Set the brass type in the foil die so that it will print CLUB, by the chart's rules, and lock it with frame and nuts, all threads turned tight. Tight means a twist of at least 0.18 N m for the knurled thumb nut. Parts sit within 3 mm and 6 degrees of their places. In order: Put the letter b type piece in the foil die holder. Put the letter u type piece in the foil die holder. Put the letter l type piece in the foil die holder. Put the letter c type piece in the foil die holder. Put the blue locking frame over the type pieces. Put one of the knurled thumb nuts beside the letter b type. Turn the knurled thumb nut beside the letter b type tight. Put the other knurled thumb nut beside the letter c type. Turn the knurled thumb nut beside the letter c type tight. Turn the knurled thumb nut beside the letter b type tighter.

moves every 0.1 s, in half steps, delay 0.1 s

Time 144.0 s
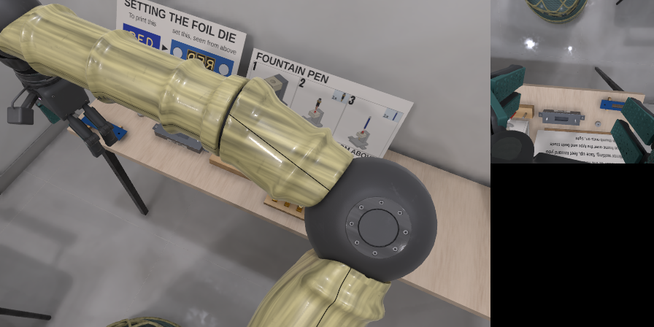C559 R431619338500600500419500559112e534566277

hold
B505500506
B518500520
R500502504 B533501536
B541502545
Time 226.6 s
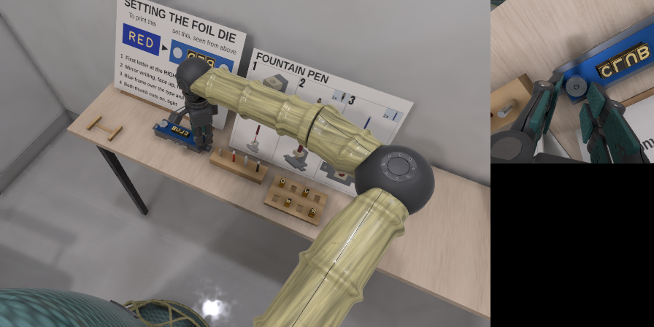C559 R479685387500600500451500587033e566606308

R493500506500422500500
R494498504500440500500
R496498505500456500500
R497500503500470500500
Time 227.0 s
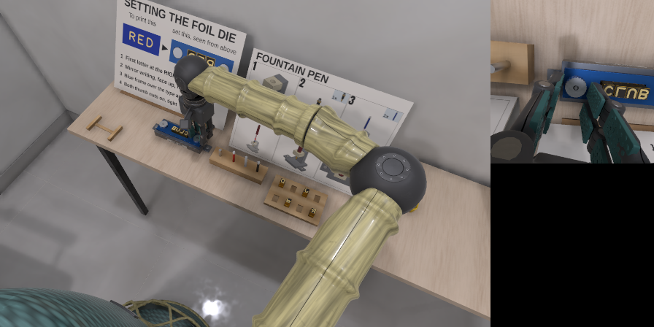C559 R477685388500600500416500555033e566608309

R497500501500480500500
R498500499500488500500
hold
R500500500500498500500
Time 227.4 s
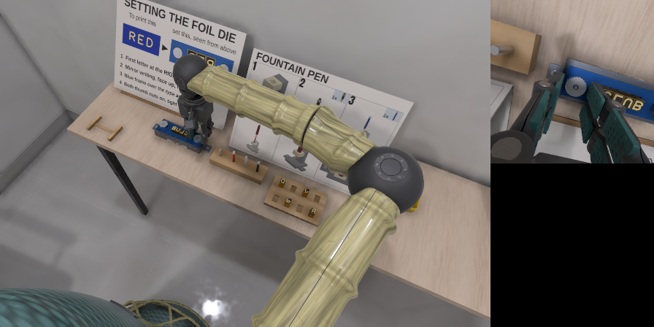C559 R477685388500600500408500539033e566609310

hold
hold
hold
R500500500500500500467
hold
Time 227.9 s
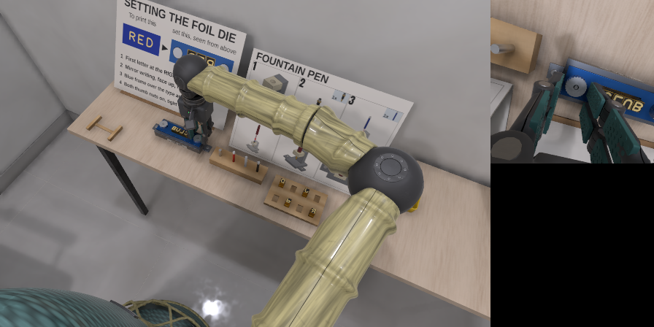C559 R477685388500600500408500539033e566609310

hold
hold
R503500497500522500500e503504499
R506500496500560500500
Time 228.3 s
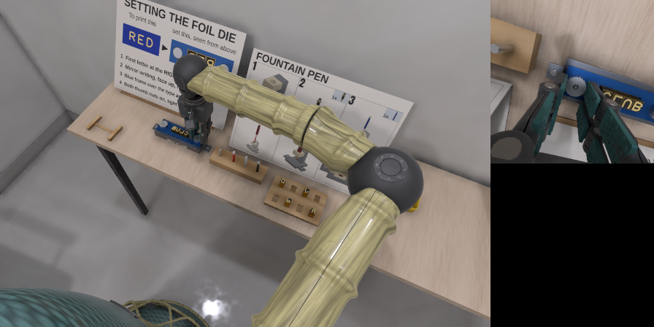C559 R477685388500600500408500538024e566609310

R509500493500586500500
R508500490500594500500
R506500490501596498500
R505498489499596497500
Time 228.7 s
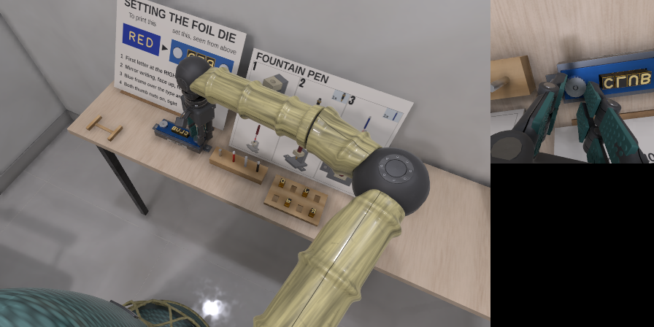C559 R478685387499600500441499581026e567607308

R503498488498596499500
R501498487498594499500
R498498488500596500500e498480495
R496500490500594500500
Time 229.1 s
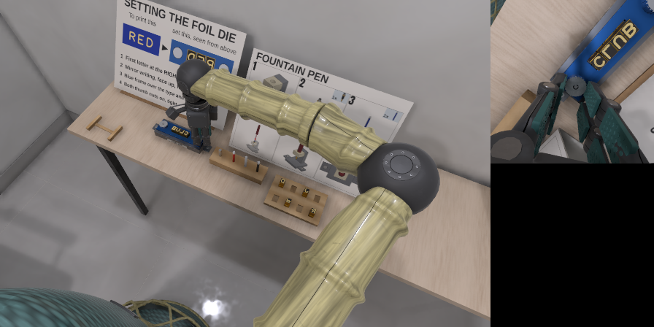C559 R479685384500600500518500598025e566600307

R494500489500596500500
R493500491500598500500
R492498493500594500500
R490498494499594502500
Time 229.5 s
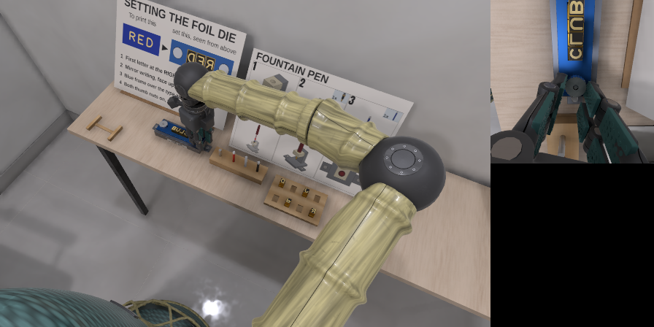C559 R478686382500600501578499563025e564594306

R489498495499596502500
R488498497500596500500
R489500500500594500500
R488500502500596500500
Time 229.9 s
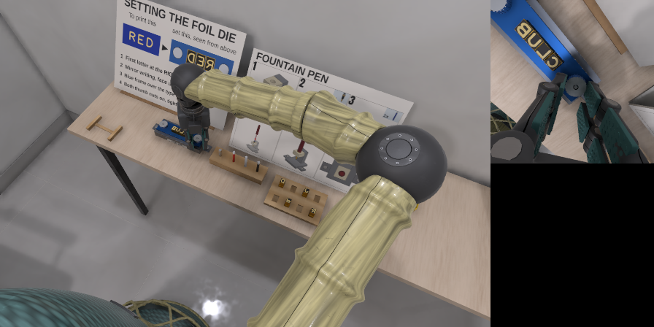C559 R475685381500600500600500497026e559587306

R492500503500576500500
R497498501500536500500
R500498500
hold
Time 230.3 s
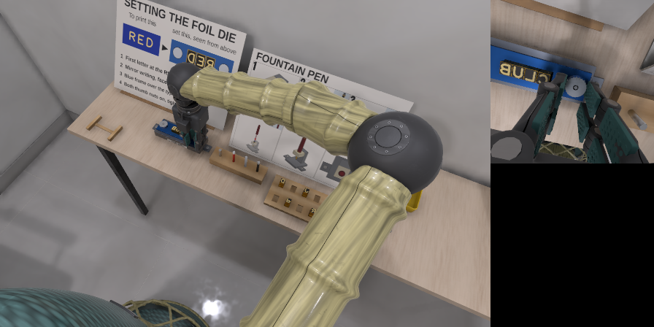C559 R474686382500600500590500457025e557584307

hold
R500498500500500500510
R500498500500500500507
hold
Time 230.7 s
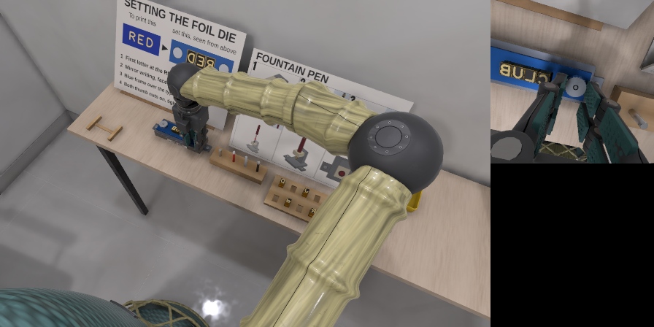C559 R474685382499600500590501456033e557584306

R500500500
hold
hold
R500484500
R498466499501496498500
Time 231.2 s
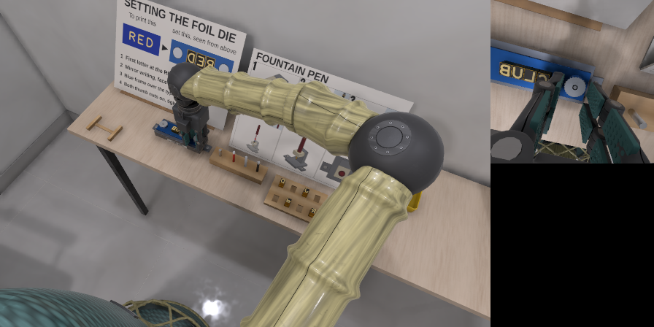C559 R474685382499600500590501456032e557584306

R492460503501482498500
R484466508500464500500e500508504
R476478516497440501500
R469486518498420499500
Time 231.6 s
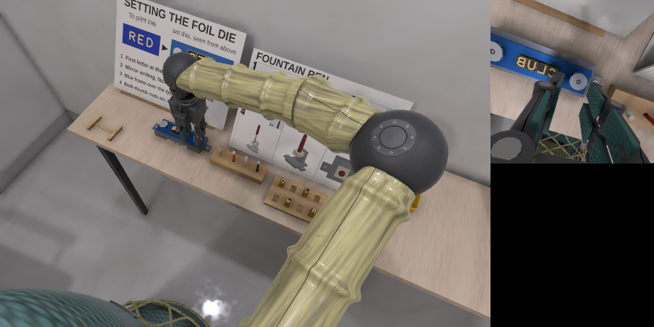C559 R472678383500600501595500469032e557582306

R463488517500406500500
R461488516502400501500
R464490515500400500500
R464492515500400500500
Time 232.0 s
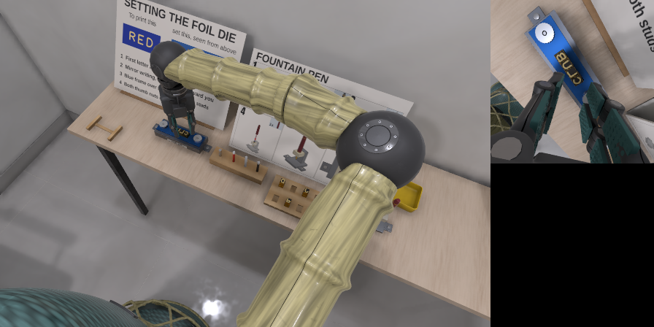C559 R464675387500600500590500543032e553590312

R462494513500398500500
R464498509500398500500
R468500509499398502500
R471502508499400502500
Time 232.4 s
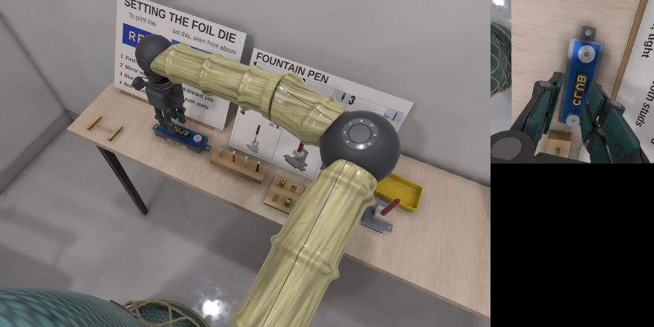C559 R457674389500600500544500590032e550595316

R473506508502398501500
R475510507502398501500
R477510508500398500500
R479512509500402500500
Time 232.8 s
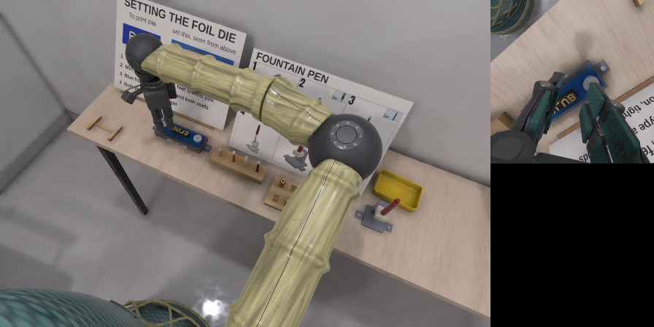C559 R451675391500600500461500592032e547604321

R481512510500410500500
R485514509500422500500
R491524507500442500500e496532509
R494536504500460500500
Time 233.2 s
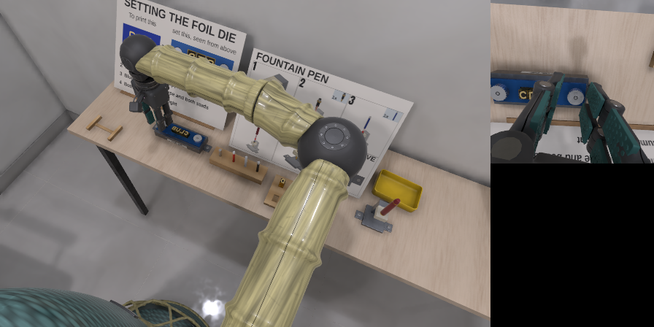C559 R447678393500600500417500556032e545608323

R497536503500478500500
R497524501
R498512499
R500506500
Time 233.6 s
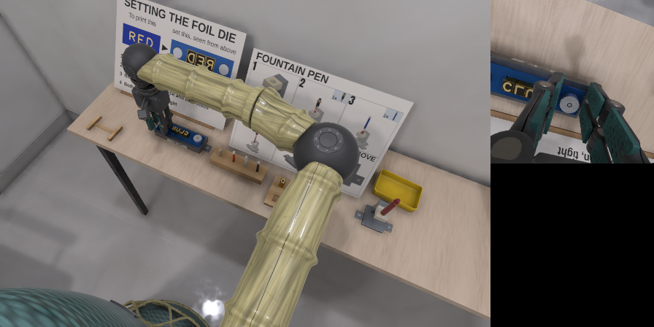C559 R447685394500600500408500539032e544614325

hold
hold
hold
R500500500500500500468
hold
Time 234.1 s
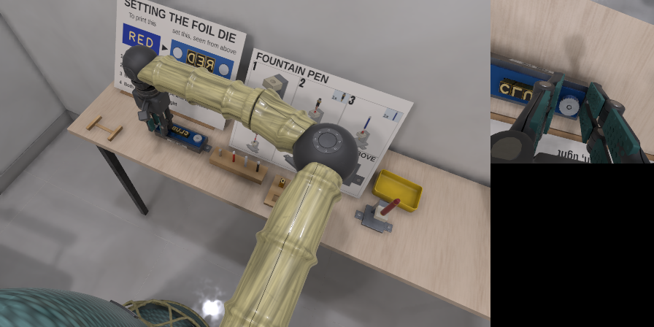C559 R447685394500600500408500539032e544614325

hold
hold
R497500501500522500500
R494500504500558500500
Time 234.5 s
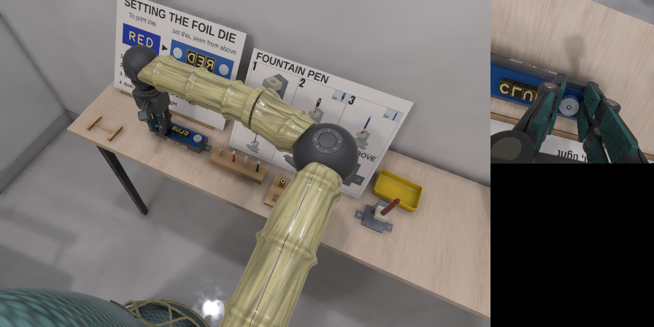C559 R447685394500600500408500539024e544614325

R491500505500586500500
R493500508500596500500
R494500509501596498500
R496500509501594498500
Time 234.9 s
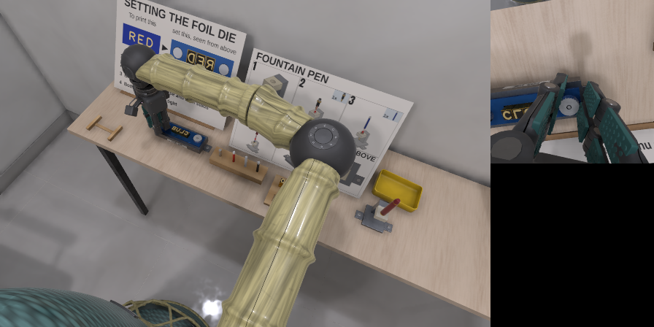C559 R445685395500600500449500586025e541610326

R498500510500594500500
R500498511500596500500e491488501
R503500510500596500500
R503500510500598500500
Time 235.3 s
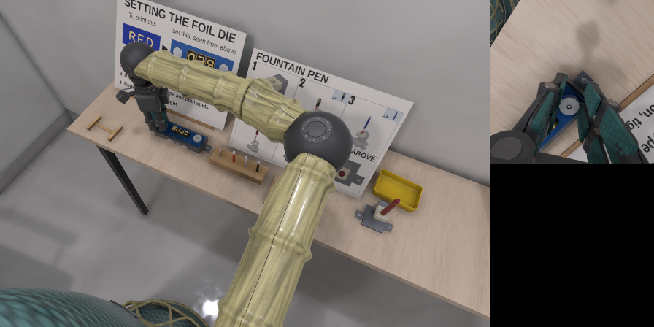C559 R445685398500600499517501598026e538607326

R505498509503596499500
R505498509503596499500
R508498507500596500500
R509500506500596500500
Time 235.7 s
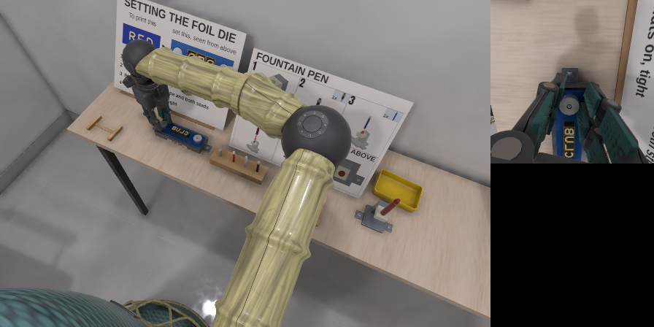C559 R446685400500600500578500563025e537602325

R509500504501596498500
R512500503501596498500
R511498500501594498500
R512498496501594498500
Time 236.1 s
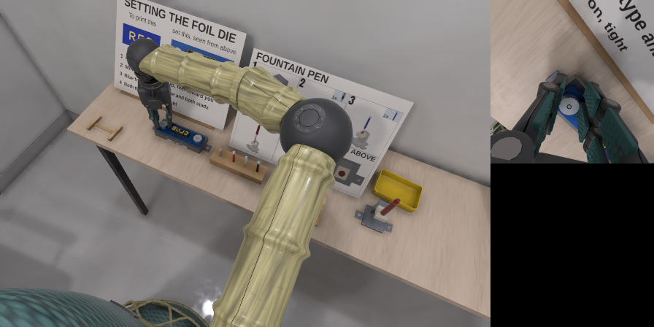C559 R448685401500600500600500497025e535596324

R510498497501574498500
R504498500500536500500
hold
hold
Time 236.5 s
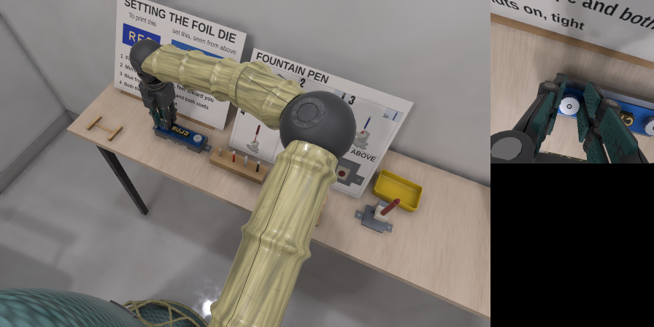C559 R449685400499600500590501456024e535592323

R500498500501500498510
R500498500501500498507
hold
R500500500
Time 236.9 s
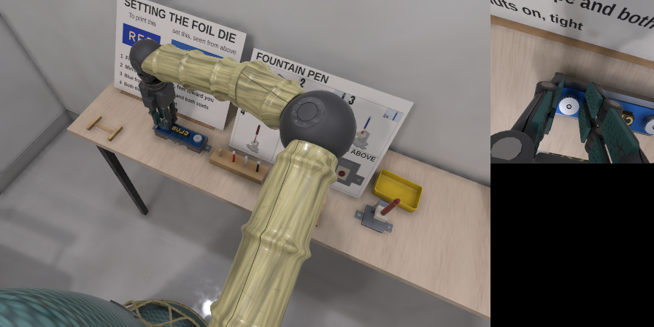C559 R449685400500600500590500456031e534592323

hold
hold
R500486500500500500540
R500468500500500500540
R499440497500500500540
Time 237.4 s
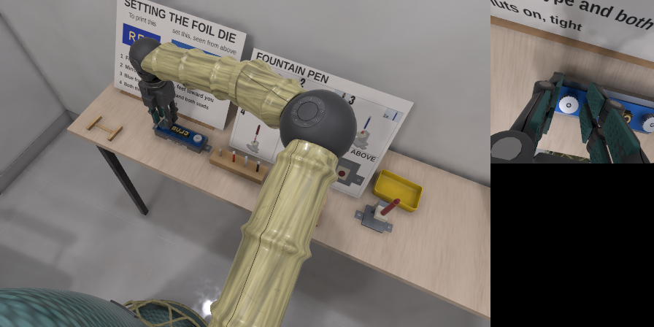C559 R450682400500600500590500456048e534590322

R496418494500500500540
R493400484500500500540
R491398475500500500527
R488406471
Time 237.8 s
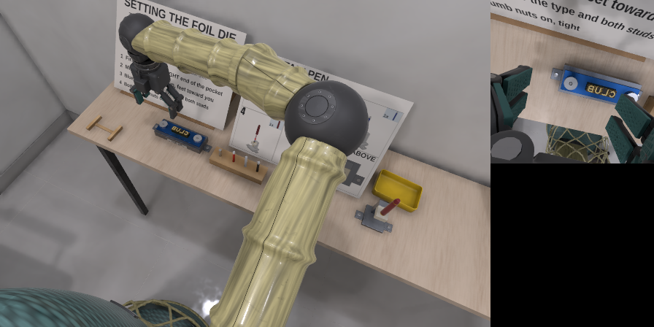C559 R448662397500600501590500456111e535580317

R488420471
R487440478
R492456484
R496472490
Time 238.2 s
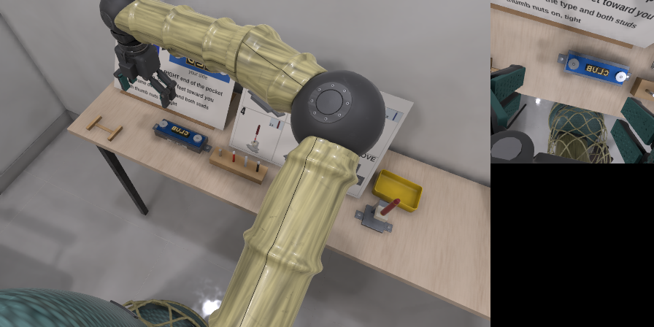C559 R446649392500600501590500456111e535574314

R499482493
R499490497
R498494499
hold
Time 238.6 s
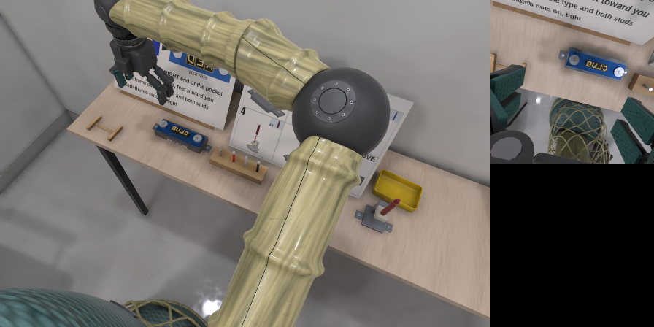C559 R446645391500600500590500456111e535571312

hold
hold
hold
hold
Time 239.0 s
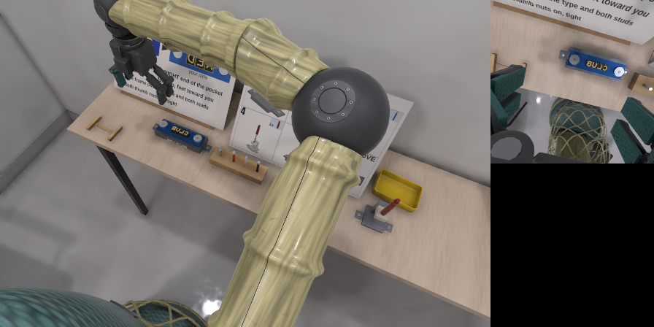C559 R445645391500600500590500456111e535571312

hold
hold
hold
hold
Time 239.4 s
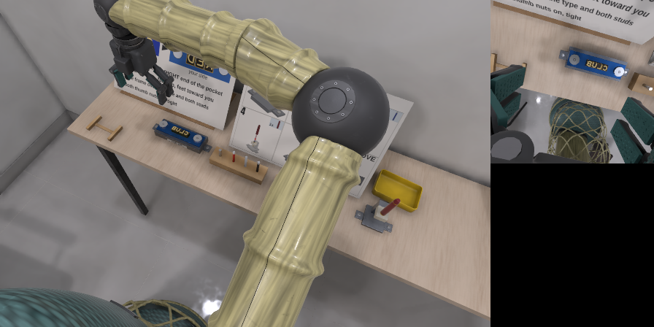C559 R445645391500600500590500456111e535571312

done
